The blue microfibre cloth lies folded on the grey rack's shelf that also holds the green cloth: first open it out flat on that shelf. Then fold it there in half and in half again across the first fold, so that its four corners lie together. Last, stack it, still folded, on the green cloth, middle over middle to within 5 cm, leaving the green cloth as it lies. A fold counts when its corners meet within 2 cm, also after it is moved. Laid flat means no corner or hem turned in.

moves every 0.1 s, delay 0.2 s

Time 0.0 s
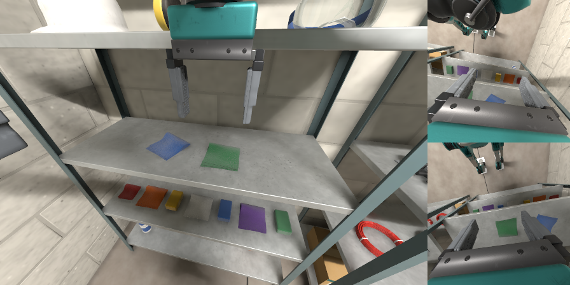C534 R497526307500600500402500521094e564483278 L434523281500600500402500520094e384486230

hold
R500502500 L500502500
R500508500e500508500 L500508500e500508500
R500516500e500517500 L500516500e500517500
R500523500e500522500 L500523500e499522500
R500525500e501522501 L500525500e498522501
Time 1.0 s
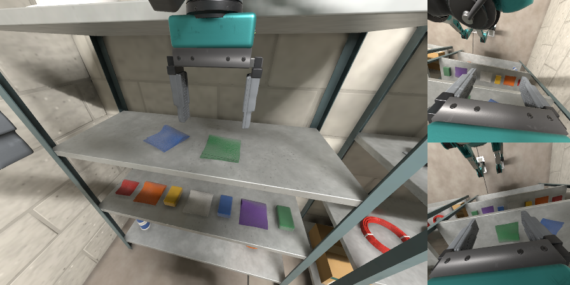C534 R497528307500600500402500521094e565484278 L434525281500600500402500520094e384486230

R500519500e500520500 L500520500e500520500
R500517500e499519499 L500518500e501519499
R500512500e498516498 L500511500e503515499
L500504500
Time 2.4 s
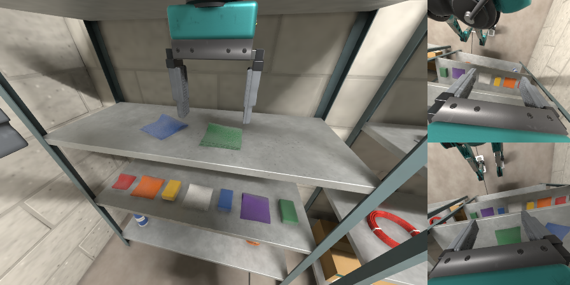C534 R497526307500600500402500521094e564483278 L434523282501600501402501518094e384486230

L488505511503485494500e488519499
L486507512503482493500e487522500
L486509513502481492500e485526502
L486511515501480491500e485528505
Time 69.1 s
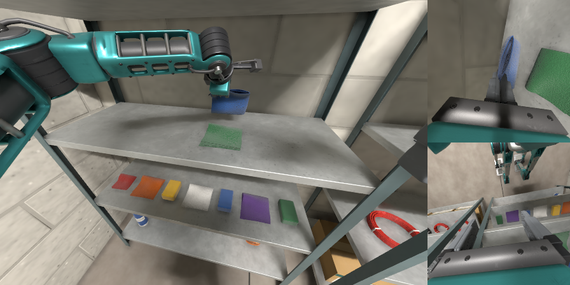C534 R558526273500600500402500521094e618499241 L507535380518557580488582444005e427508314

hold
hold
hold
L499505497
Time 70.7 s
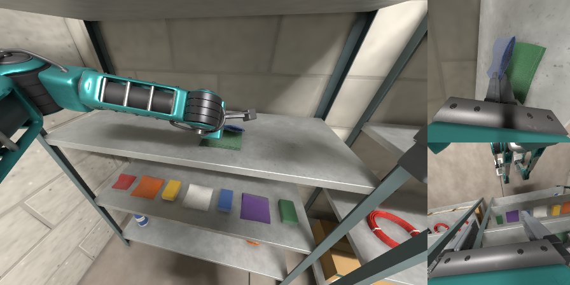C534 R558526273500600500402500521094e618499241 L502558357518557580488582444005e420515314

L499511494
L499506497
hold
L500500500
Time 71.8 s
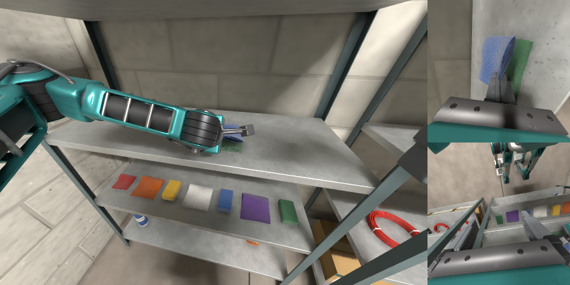C534 R558526273500600500402500521094e618499241 L501565353518557580488582444005e420519315

hold
hold
L500499499
L499499495
L497499490
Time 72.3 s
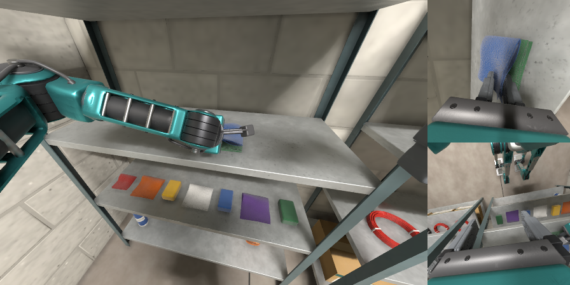C534 R558526273500600500402500521094e618499241 L501565353518557580488582444023e420519315

L496498486
L494496483
L490493480498500501500
L484489480497500501500
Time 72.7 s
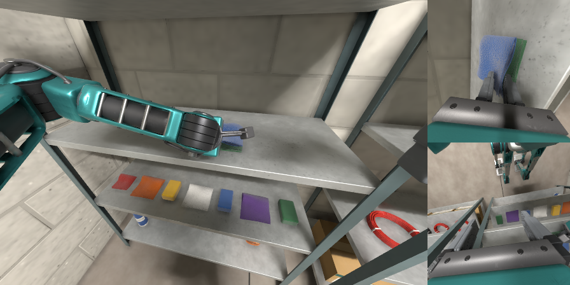C534 R558526273500600500402500521094e618499241 L500564349518557580488582444023e419518315

L477483481495499501500
L469482484493499501500
L462483490493499502500e460490475
L457484496493499502500
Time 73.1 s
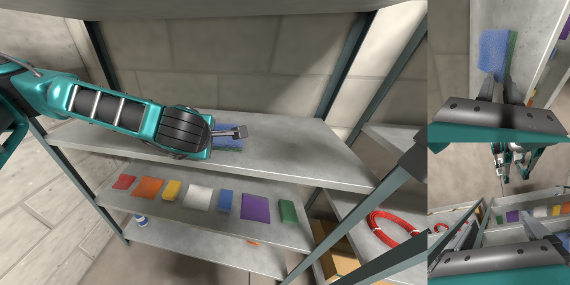C534 R558526273500600500402500521094e618499241 L493559340517561578487579441023e412515311

L456485499492500502500
L459487501492500502500
L468490501494500501500
L479493501496500501500
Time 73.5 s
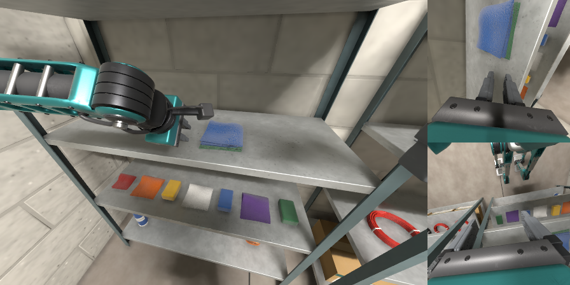C534 R558526273500600500402500521094e618498241 L473551337514571569485571431023e389514295

L490497500
hold
hold
L506507510494499501500
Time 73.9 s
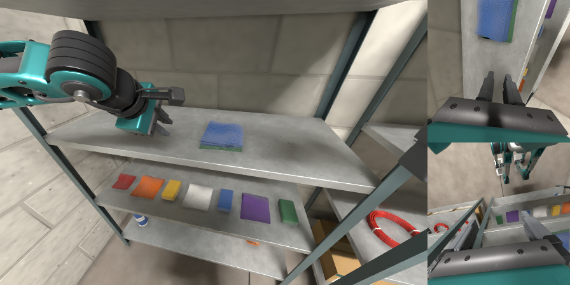C534 R558526273500600500402500521094e618498241 L465548338514574566484567427023e385516290

L512513520487499503500
L517519528482500504500
L520521531479500504500e536494530
L520521532478500505500e541494530
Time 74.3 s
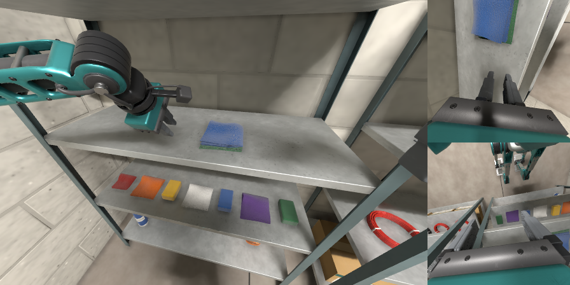C534 R558526273500600500402500521094e618498241 L468552343511583555483556419023e393514298

L520521530479500505500
L517521524483500503500
L513520517488500502500
L510518511491500502500
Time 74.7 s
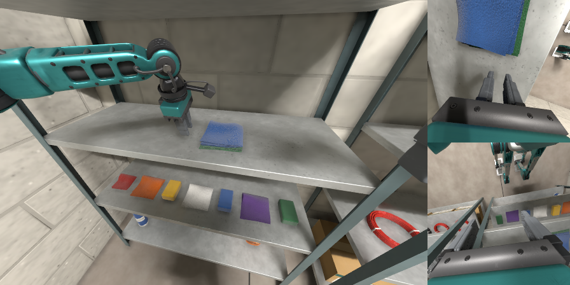C534 R558526273500600500402500521094e618499241 L477562357505597525480526405023e411514310

L510515507493500502500
L508509502
L506504497
L505501495
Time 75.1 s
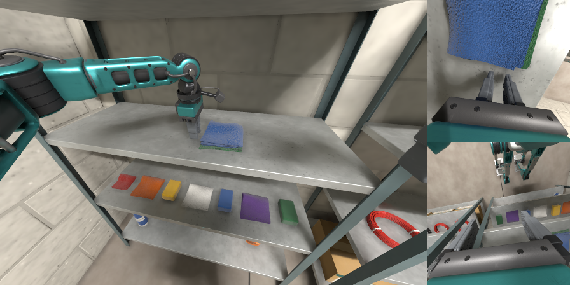C534 R558526273500600500402500521094e618499241 L481569361502599513480513403023e418517314

L505500495500500500500
L504499495
L503499494
L503500495
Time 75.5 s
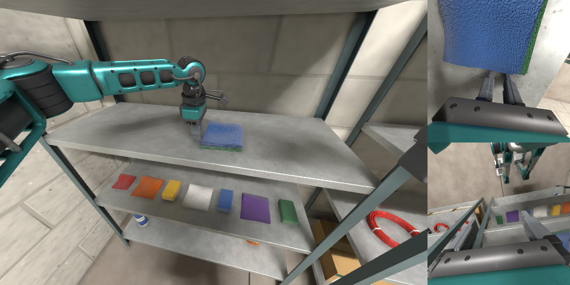C534 R558526273500600500402500521094e618499241 L484570360502599512480513403023e420517315

L502500497
L499500498
L496499500
L491496500
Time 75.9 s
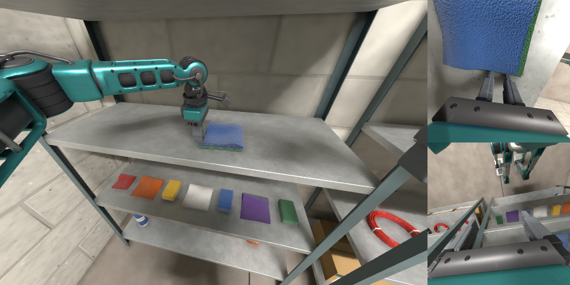C534 R558526273500600500402500521094e618499241 L485570357502599512480513403023e419517314

L486493499502500499500
L484485494507500498500
L483476488511500498500
L482472483514500497500
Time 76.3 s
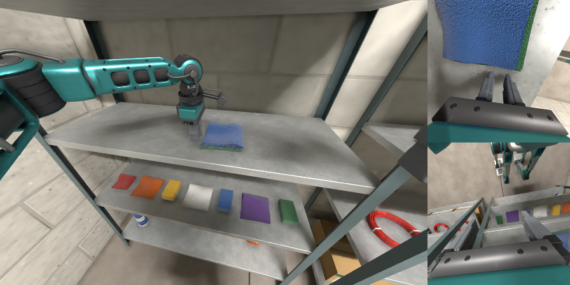C534 R558526273500600500402500521094e618499241 L480567357503599515480515403023e413515312

L480473479517500496500
L476475473520500496500
L474477468521500496500
L477481470518500496500e464503466
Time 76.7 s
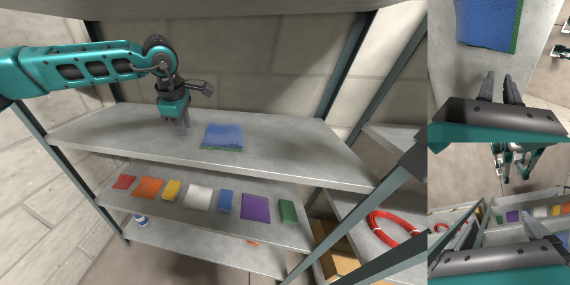C534 R558526273500600500402500521094e618499241 L472555349508592539481539410023e396513301

L482485477514500497500
L491492488507500499500
L498498496
hold
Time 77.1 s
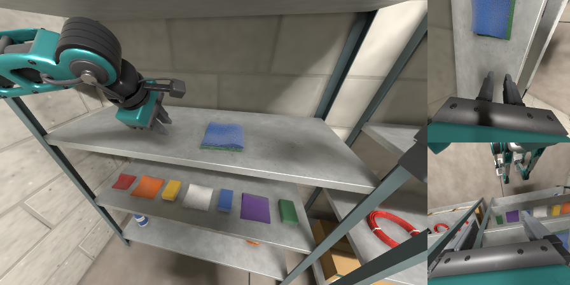C534 R558526273500600500402500521094e618499241 L463548338512579559484561422023e385515290

hold
hold
hold
hold
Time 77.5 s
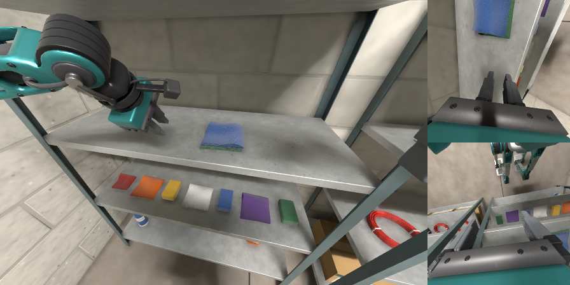C534 R558526273500600500402500521094e618498241 L463547337512579560484562423023e384515289

hold
hold
hold
hold
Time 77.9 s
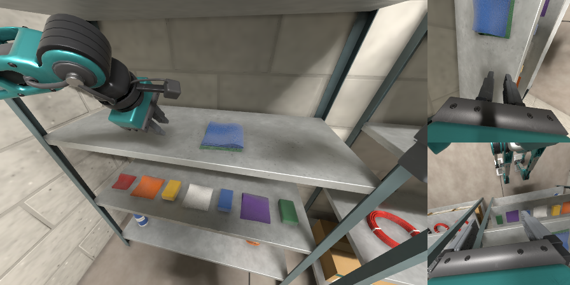C534 R558526273500600500402500521094e618498241 L463547337512579560484562423023e384515289

hold
hold
hold
hold
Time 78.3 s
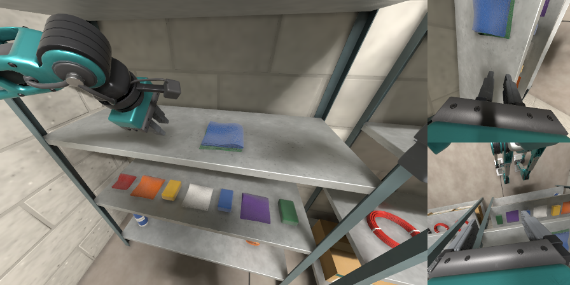C534 R558526273500600500402500521094e618498241 L463547337512579560484562423023e384515289

done
